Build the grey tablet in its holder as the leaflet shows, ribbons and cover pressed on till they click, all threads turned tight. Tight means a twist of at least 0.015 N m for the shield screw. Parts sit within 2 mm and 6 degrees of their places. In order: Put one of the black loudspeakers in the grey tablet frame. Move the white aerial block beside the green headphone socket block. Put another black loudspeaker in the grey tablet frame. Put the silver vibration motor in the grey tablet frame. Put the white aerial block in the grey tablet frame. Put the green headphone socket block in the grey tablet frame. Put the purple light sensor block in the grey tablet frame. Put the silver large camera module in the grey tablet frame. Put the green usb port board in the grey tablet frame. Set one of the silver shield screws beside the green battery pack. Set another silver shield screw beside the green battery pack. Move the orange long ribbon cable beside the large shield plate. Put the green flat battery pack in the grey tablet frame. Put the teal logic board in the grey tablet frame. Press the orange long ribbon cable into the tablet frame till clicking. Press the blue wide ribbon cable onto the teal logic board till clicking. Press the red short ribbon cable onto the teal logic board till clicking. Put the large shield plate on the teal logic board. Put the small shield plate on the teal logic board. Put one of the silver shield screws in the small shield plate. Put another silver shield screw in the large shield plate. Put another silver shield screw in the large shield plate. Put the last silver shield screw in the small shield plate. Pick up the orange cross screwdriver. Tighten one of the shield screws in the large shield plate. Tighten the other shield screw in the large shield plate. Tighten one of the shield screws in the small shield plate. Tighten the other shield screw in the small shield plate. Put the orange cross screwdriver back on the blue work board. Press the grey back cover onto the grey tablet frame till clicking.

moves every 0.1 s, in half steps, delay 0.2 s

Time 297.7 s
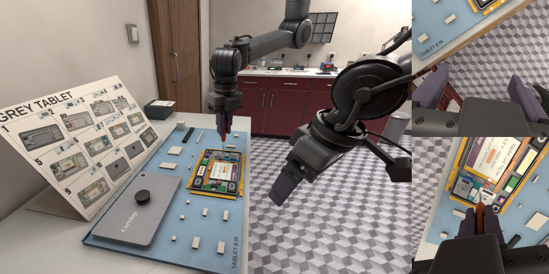C528 R511575393500600500414500449016e577503449 L537571323484596523582500557093e614470279

R502500500500392500500
R500500502500390500500
R500500500500398498500e466502505
R500500500500438498500
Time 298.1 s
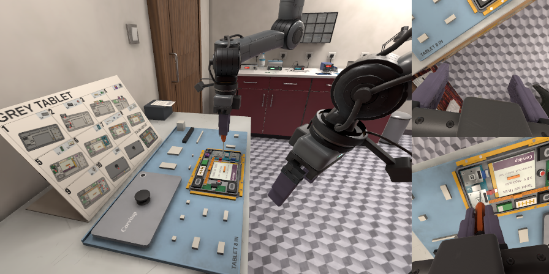C528 R511575393500600500480500402016e570503450 L537571323484596523582500557093e614470279

hold
R500500500500498500500
hold
hold
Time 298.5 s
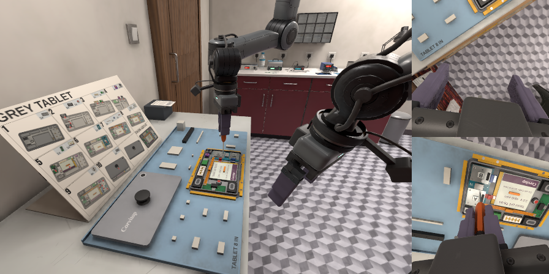C528 R511575393500600500518500402016e565504451 L537571323484596523582500557093e614470279

R500504500500504500500
R500508500500510500500
R500508500500524500500
R500506500500542500500
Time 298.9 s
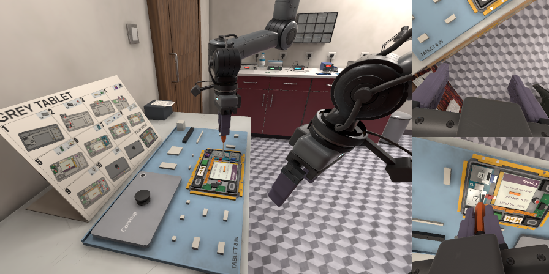C528 R511576393500600500516500401016e565503452 L537571323484596523582500557093e614470279

R500504500500566500500
R500504500500586500500
R502504500500594500500
R502502500500594500500
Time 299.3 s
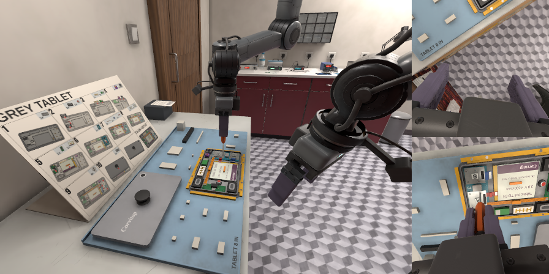C528 R510576393500600500477500403016e568503451 L537571323484596523582500557093e614470279

R502500500500596500500
R500500500500596500500
R500500500500594500500
R500500500500594500500
